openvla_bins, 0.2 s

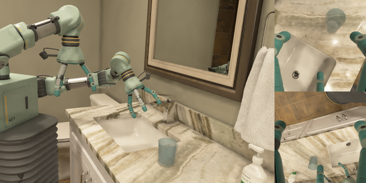R -240 -14 866, -6 97 24, 29 -21 93, 142, tips 0 -82 147, 71 41 147, -71 41 147. L 37 75 1048, 48 87 -11, -10 -7 -99, 130, tips 0 73 146, 63 -36 147, -63 -37 147. Camera 1327, 5 -97 -24

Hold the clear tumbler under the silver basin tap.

128 128 128 128 128 128 255 128 128 128 128 128 128 128 128 128 146 138 102 128 128 128 232 128 128 128 128 128 128 128 128 128
